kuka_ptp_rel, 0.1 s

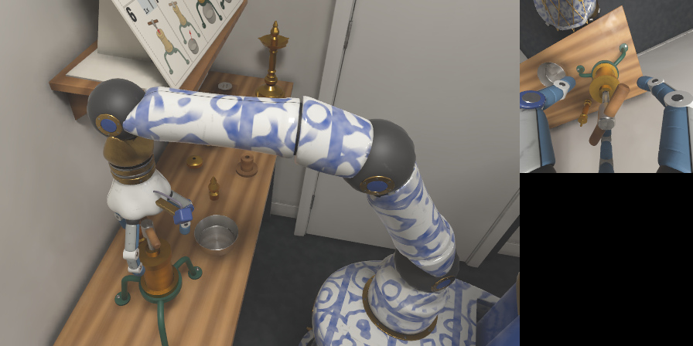R joints -41 27 -27 65 14 91 -31, 509 219 241, -2 3 -100, 67 75 1, 100, tips 0 -58 146, 50 29 147, -50 29 147. Torso joints 409. Base. Camera 209 516 773, 26 -68 -69, -92 -40 5

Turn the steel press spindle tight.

PTP_REL {A1 -0.49, A2 -0.27, A3 -0.08, A4 -0.02, A5 -0.53, A6 0.06, A7 0.44}
GRIP(100.3)
